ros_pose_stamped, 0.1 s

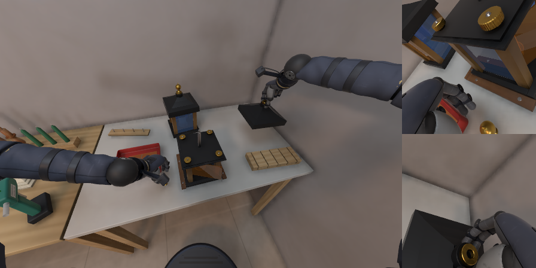R 678 -297 246, 1 1 -100, 98 -18 1, 29, tips 15 26 124, 23 71 125, 5 69 124, -10 43 56, -22 42 51. L 410 160 78, 0 0 -100, -97 26 0, 40, tips 15 -20 124, 24 -74 126, 6 -74 125, -10 -40 66, -22 -39 59. Base. Head 0 45. Camera 132 0 590, 71 0 -70, 0 -100 0
right_pose: {position: {x: 0.6775, y: -0.2974, z: 0.2461}, orientation: {x: -0.767, y: -0.642, z: -0.005, w: 0.001}}
right_gripper: {position: 0.0285}
right_thumb: {thumb_x: 0.0148, thumb_y: 0.0264, thumb_z: 0.1238}
right_index: {index_x: 0.0231, index_y: 0.0708, index_z: 0.1252}
right_middle: {middle_x: 0.0051, middle_y: 0.0691, middle_z: 0.1244}
right_ring: {ring_x: -0.0098, ring_y: 0.0432, ring_z: 0.0563}
right_little: {little_x: -0.0223, little_y: 0.0418, little_z: 0.0511}
left_pose: {position: {x: 0.4102, y: 0.1605, z: 0.0777}, orientation: {x: -0.608, y: 0.794, z: 0.001, w: 0.000}}
left_gripper: {position: 0.0395}
left_thumb: {thumb_x: 0.0149, thumb_y: -0.0196, thumb_z: 0.1244}
left_index: {index_x: 0.0237, index_y: -0.0741, index_z: 0.1257}
left_middle: {middle_x: 0.0064, middle_y: -0.0741, middle_z: 0.1250}
left_ring: {ring_x: -0.0100, ring_y: -0.0400, ring_z: 0.0663}
left_little: {little_x: -0.0217, little_y: -0.0393, little_z: 0.0594}
base: {forward: 0.0000, left: 0.0000, turn_left: 0.000}
head: {pan: 0.001, tilt: 0.782}

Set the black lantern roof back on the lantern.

right_pose: {position: {x: 0.6667, y: -0.2792, z: 0.2880}, orientation: {x: -0.766, y: -0.643, z: -0.004, w: 0.002}}
right_gripper: {position: 0.0141}
right_thumb: {thumb_x: 0.0183, thumb_y: 0.0554, thumb_z: 0.1128}
right_index: {index_x: 0.0217, index_y: 0.0543, index_z: 0.1207}
right_middle: {middle_x: 0.0057, middle_y: 0.0581, middle_z: 0.1209}
right_ring: {ring_x: -0.0102, ring_y: 0.0427, ring_z: 0.0565}
right_little: {little_x: -0.0217, little_y: 0.0417, little_z: 0.0515}
left_pose: {position: {x: 0.4100, y: 0.1606, z: 0.0775}, orientation: {x: -0.608, y: 0.794, z: 0.001, w: 0.000}}
left_thumb: {thumb_x: 0.0146, thumb_y: -0.0194, thumb_z: 0.1244}
left_ring: {ring_x: -0.0100, ring_y: -0.0400, ring_z: 0.0664}
left_little: {little_x: -0.0215, little_y: -0.0394, little_z: 0.0594}
head: {pan: 0.002, tilt: 0.783}
